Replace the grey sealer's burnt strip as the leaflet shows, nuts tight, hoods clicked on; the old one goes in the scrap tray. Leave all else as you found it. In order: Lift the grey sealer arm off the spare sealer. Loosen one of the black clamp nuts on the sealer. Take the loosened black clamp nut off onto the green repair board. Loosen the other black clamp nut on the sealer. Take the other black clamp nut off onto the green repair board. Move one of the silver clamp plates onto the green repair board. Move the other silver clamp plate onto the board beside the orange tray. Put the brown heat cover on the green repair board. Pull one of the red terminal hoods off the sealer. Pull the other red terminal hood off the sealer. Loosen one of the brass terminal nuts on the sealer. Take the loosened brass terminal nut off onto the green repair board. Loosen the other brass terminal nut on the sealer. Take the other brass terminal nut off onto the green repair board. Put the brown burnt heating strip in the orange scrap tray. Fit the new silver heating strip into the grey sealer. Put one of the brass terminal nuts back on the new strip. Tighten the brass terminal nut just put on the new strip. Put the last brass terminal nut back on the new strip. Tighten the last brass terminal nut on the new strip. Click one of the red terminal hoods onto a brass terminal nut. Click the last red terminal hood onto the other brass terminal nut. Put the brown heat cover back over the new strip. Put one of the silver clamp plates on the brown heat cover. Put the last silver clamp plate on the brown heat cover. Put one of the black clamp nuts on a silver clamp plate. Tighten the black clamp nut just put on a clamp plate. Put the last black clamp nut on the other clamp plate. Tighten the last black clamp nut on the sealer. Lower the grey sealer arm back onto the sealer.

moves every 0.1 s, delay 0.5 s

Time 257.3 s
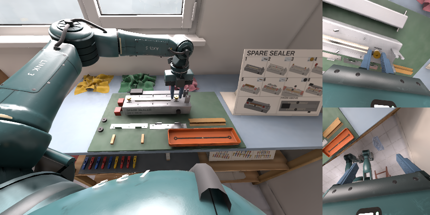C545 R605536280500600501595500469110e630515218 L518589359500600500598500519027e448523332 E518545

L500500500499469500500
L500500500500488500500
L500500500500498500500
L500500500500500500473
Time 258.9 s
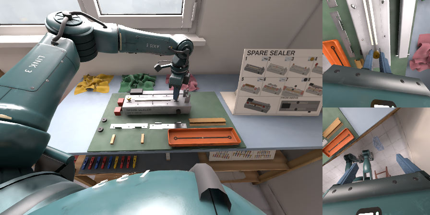C545 R605536280500600501595500469110e630515218 L519589359500600500551500586019e449521332 E518545

L499500498500555501500
L499500498500554501500
L498500498500554501500
L498500499499554501500e499501500
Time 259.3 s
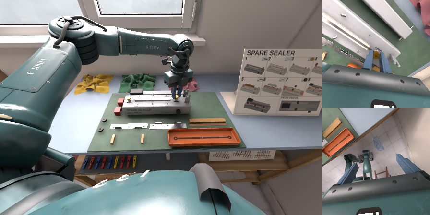C545 R605536280500600501595500469110e630515218 L519589359500600500594500535019e449522332 E518545

L498500499500554502500
L498500499500553502500
L498500499500553501500
L498500499500553501500
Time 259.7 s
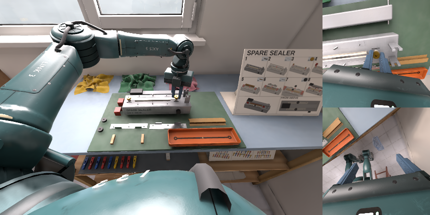C545 R605536280500600501595500469110e630515218 L519589359501600501591500459019e448525333 E518545

L497500500500554501500
L497500500500553501500
L498500500500553501500
L498500500501553501500
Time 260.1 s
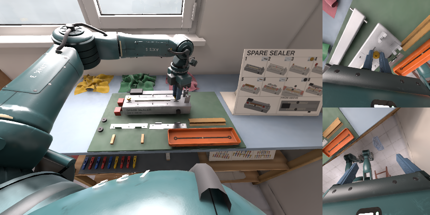C545 R605536280500600501595500469110e630515218 L519589359501600501536500407019e448526333 E518545

L498500500501554501500
L498500501501554501500
L498500501500554501500e500501500
L498500501500554501500
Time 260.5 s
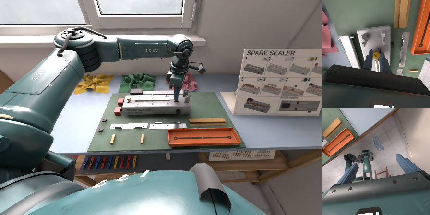C545 R605536280500600501595500469110e630515218 L519589359501600500460501408019e447528333 E518545

L498500501501554501500
L499500501501553501500
L499500501501553501500
L499500501501550501500
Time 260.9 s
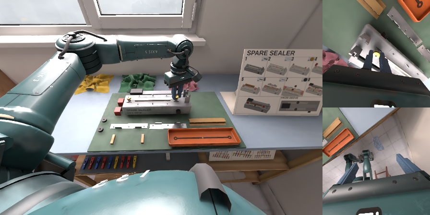C545 R605536280500600501595500469110e630515218 L519589359501600500407501462019e447530334 E518545

L499500501501531501500
L499500501500512501500
hold
hold
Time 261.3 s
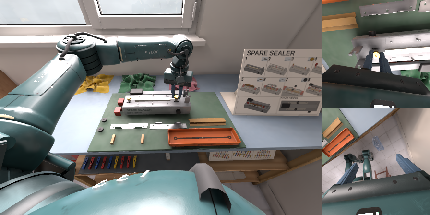C545 R605536280500600501595500469110e630515218 L519589359501600499408501538019e447531334 E518545

L500500500500499500510
L500500500500499500508
L500500500
hold
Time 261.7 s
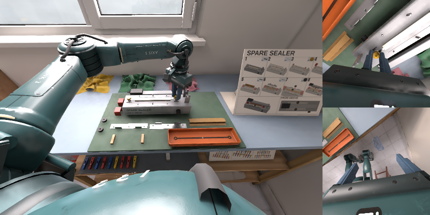C545 R605536280500600501595500469110e630515218 L519589359501600499436501577019e447532334 E518545

L500500500500496500500
L500500500500478500500
L500500500500459500500e499494499
L500500500500449500500
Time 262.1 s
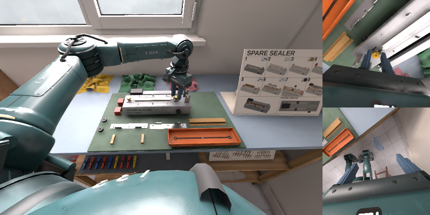C545 R605536280500600501595500469110e630515218 L519589359501600499436501577028e447532334 E518545

L501500500500448500500
L500500500500447500500
L500500500500446500500
L500500500500446499500
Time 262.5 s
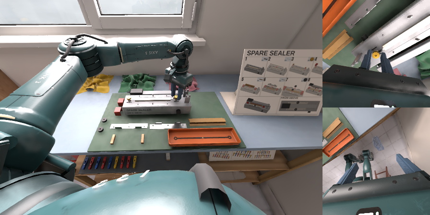C545 R605536280500600501595500469110e630515218 L518589359501600499427501568027e447532334 E518545

L500500500500447499500
L500500500500447500500
L500500500500447500500e501493499
L500500500500447500500
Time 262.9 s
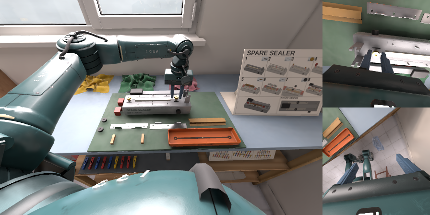C545 R605536280500600501595500469110e630515218 L519589359500600500400500499027e447530333 E518545

L500499500500448499500
L500500500500447500500
L500500500500446500500
L500500500500447500500
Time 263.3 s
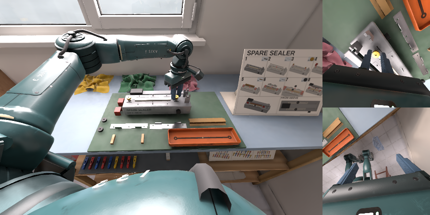C545 R605536280500600501595500469110e630515218 L519589359500600500430500429027e447529333 E518545

L500500500500448499500
L500500500500447499500
L500500500500447500500e502494499
L500500500500447500500
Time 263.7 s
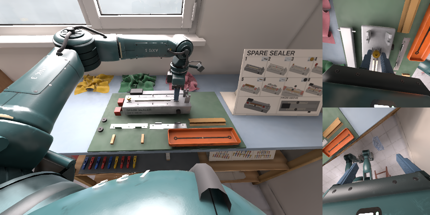C545 R605536280500600501595500469110e630515218 L519589359500600500499500400027e448527333 E518545

L500500500500448500500
L500500500500447500500
L500500500500447500500
L500500500500447499500e500492498
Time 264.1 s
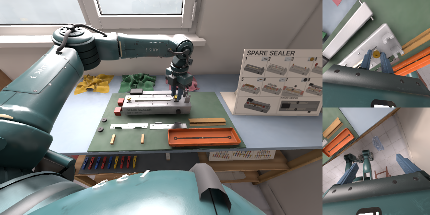C545 R605536280500600501595500469110e630515218 L519589359500600500570500429027e448526333 E518545

L500500500500451499500
L500499500500469500500
hold
hold
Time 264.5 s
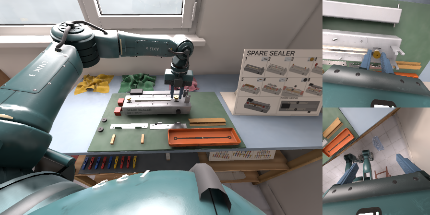C545 R605536280500600501595500469110e630515218 L519589359500600500600500498027e449524333 E518545

L500500500500500500473
hold
hold
hold
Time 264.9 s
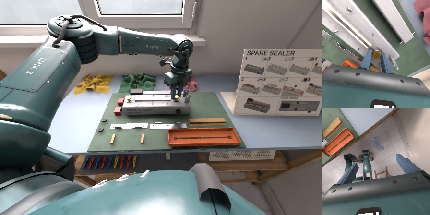C545 R605536280500600501595500469110e630515218 L519589359500600500581500559027e449521332 E518545

hold
hold
L499500499500522500500
L499500499500543501500
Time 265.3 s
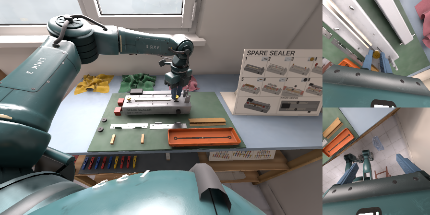C545 R605536280500600501595500469110e630515218 L519589359500600500579500561019e449521332 E518545

L499501499500553501500
L499501499500554501500
L499501499500553501500
L499501499500554501500
L498501499500554501500
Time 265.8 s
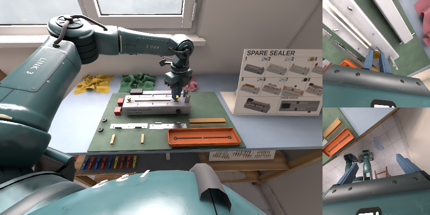C545 R605536280500600501595500469110e630515218 L519589359500600500585500552019e449522332 E518545

L498501499500554501500
L498501499500554501500e501502501
L498501499500553501500
L498501499500553502500
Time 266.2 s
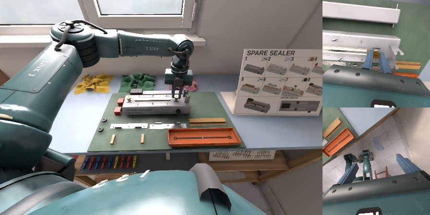C545 R605536280500600501595500469110e630515218 L519589359500600501598500479019e448524333 E518545

L498501500500551502500
L498501500500541501500
L498501500500530500500
L498501500500524501500
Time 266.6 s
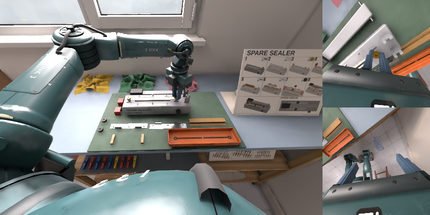C545 R605536280500600501595500469110e630515218 L519589359501600501554500416019e448526333 E518545

L498501500500521501500
L498501500500516501500
L498501500500511501500
L498501500500509500500
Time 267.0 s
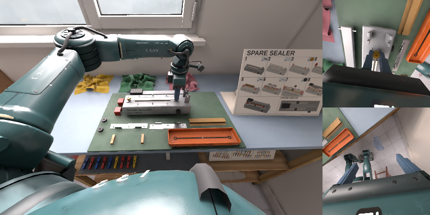C545 R605536280500600501595500469110e630515218 L519589359501600500488500401019e448528333 E518545

L498501500500509500500
L500500500500498500500
hold
hold
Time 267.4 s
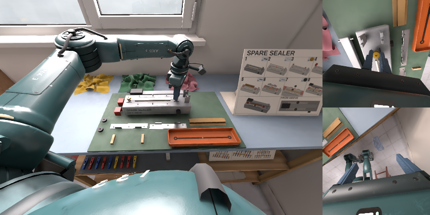C545 R605536280500600501595500469110e630515218 L519589359501600500460501408019e447528333 E518545

hold
hold
L500500500500500500510
hold
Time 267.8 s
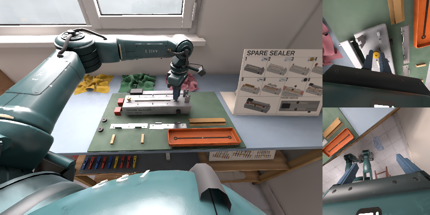C545 R605536280500600501595500469110e630515218 L519589359501600500454501411019e447529333 E518545

hold
hold
L499499500
L496495500500499500500
L490489501500498500517
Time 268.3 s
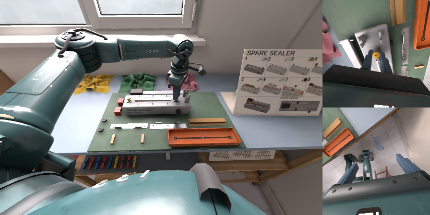C545 R605536280500600501595500469110e630515218 L519589359501600500456501410026e447529333 E518545

L479481503499496500500
L466477505499493500500
L454478506500491500500
L446484506500491500500
L443491507500491500500
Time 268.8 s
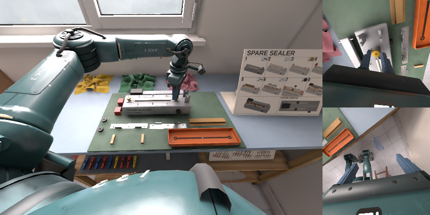C545 R605536280500600501595500469110e630515218 L518588359501600500457501410029e447528333 E518545

L442497507499490501500
L441500507499490501500e456501482
L440502507500490501500
L443508507500490500500
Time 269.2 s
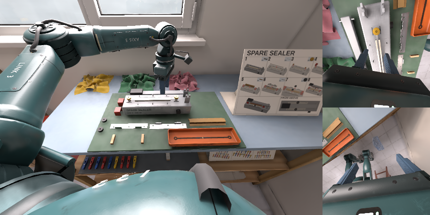C545 R605536280500600501595500469110e630515218 L502579361501600500467501406046e435525332 E518545

L448517507500490500500
L454529506499490501500
L461537505499491501500
L469538504500493501500
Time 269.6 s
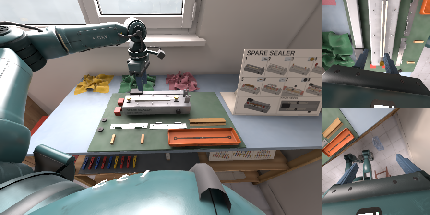C545 R605536280500600501595500469110e630515218 L477577364501600500481500402046e415525325 E518545

L478531503500495500500
L488519501500497500500
L495510500
hold
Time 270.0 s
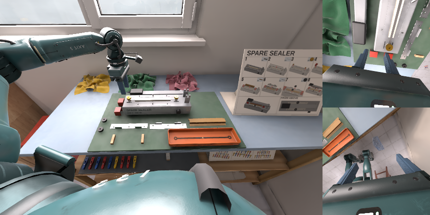C545 R605536280500600501595500469110e630515218 L456586367500600499495499400046e400529318 E518545

hold
hold
hold
hold
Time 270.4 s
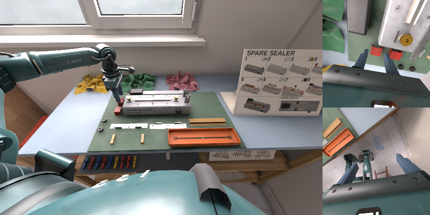C545 R605536280500600501595500469110e630515218 L448598368500600499502499400046e396534314 E518545

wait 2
L500504501
L500509501
L500513500
L500514500
L500511500501499500500e501501501
L500507500e501499501
L500503500500500500500
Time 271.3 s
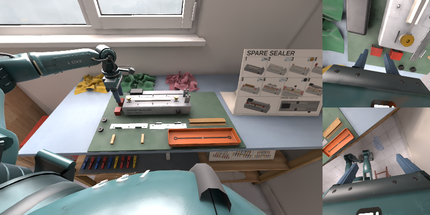C545 R605536280500600501595500469110e630515218 L448599368500600500502500400046e396535314 E518545

hold
hold
L500500500500500500460
L500500500500500500460
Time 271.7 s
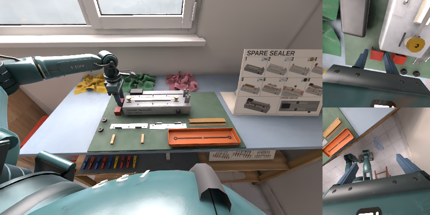C545 R605536280500600501595500469110e630515218 L448604368500600500503500400046e396536315 E518545

L500500500500500500460
hold
hold
hold
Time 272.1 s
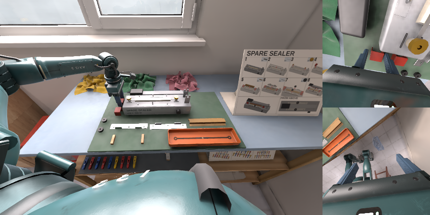C545 R605537280500600501595500469110e630515218 L448605368500600500503500400046e396536315 E518545

L500496500
L500490500
L501479500
L502470500
L507462499
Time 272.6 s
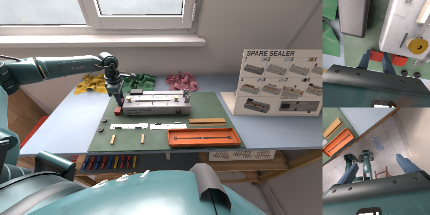C545 R605537280500600501595500469110e630515218 L448605368500600500503500400033e396536315 E518545

L515459498
L529463496
L542473495e524484516
L552485494
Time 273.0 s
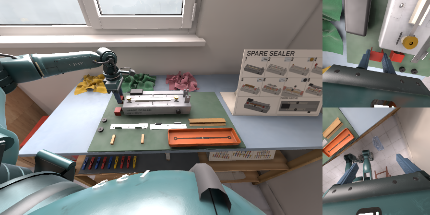C545 R605537280500600501595500469110e630515218 L448599368500600500503500400033e396535314 E518545

L557494493
L560499492
L560500492
L562500493
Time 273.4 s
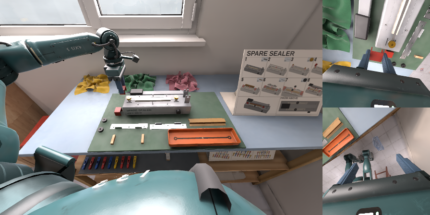C545 R605537280500600501595500469110e630515218 L457583367500600500503500400033e399530316 E518545

L561500493e548494514
L559501493
L556501493
L545504494
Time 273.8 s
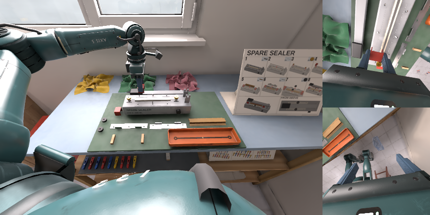C545 R605536280500600501595500469110e630515218 L481580364500600500503500400033e414526325 E518545

L532508496
L517508498
L506506500
hold
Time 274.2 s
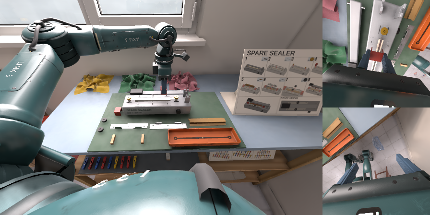C545 R605536280500600501595500469110e630515218 L507580361500600499503499400033e434524331 E518545

hold
hold
hold
hold
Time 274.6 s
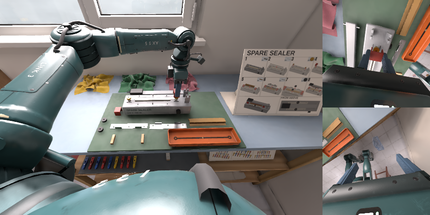C545 R605536280500600501595500469110e630515218 L519583359500600500503500400033e448525333 E518545

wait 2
L500501500
L501502499
L501504499
L500505500
L500505500
L500505500
L500505500
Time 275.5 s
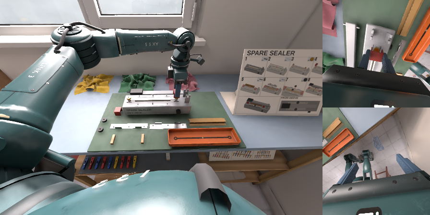C545 R605536280500600501595500469110e630515218 L519584359500600500503500400033e448526333 E518545

L500505500
L500504500
L500504500
L500505500
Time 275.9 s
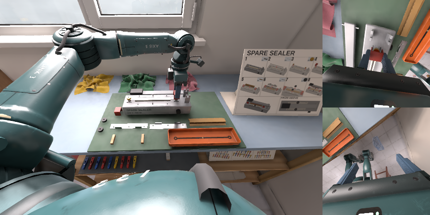C545 R605536280500600501595500469110e630515218 L519585359500600500503500400033e448526333 E518545

L500505500
L500505500
L500504500
L500503500
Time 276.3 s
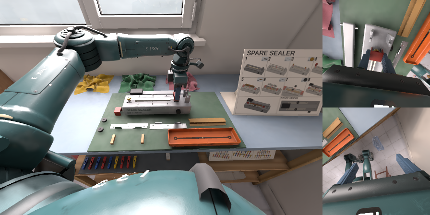C545 R605536280500600501595500469110e630515218 L519588359500600500503500400033e448528333 E518545

L500500500
hold
hold
hold
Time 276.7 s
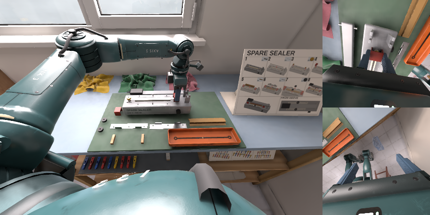C545 R605536280500600501595500469110e630515218 L519589359500600500503500400033e448528333 E518545

hold
hold
L500502500
L500504500
L500507500
L500510500
L500512500500500500500
L500513500
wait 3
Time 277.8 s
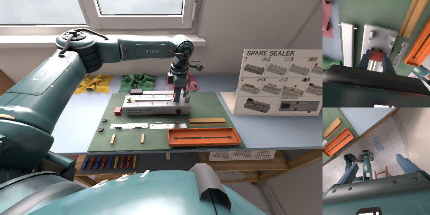C545 R605536280500600501595500469110e630515218 L519590359500600500503500400033e448529334 E518545

L500509500
L500506500
L500503500
L500500500
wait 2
L500499500500500500513
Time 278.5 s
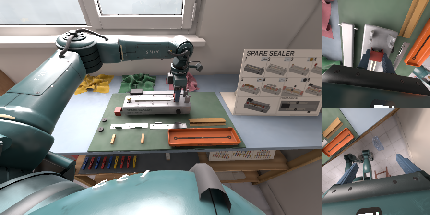C545 R605536280500600501595500469110e630515218 L519590359500600500503500400033e448529334 E518545

hold
hold
hold
hold
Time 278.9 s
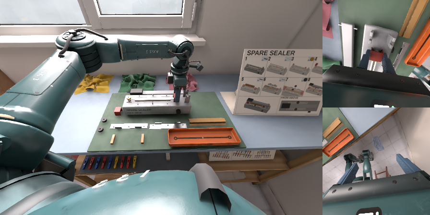C545 R605536280500600501595500469110e630515218 L519590359500600500503500400033e448529333 E518545

L500497500
L499492500
L493485499
L483481498
L468482497
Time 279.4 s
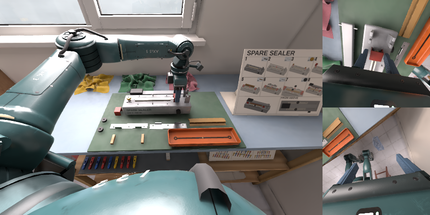C545 R605536280500600501595500469110e630515218 L519590359500600500503500400046e448529333 E518545

L455485495
L446490494
L442494493
L441498493
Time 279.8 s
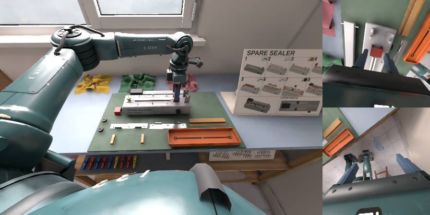C545 R605536280500600501595500469110e630515218 L517585359500600500503500400046e446527333 E518545

L440500493e449502478
L440500493
L441502493
L443507494
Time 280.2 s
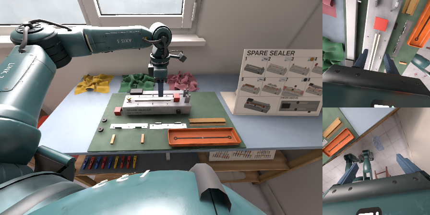C545 R605536280500600501595500469110e630515218 L497579357501600501503501400046e429524330 E518545

L448513495
L457525496
L469534496
L482536498
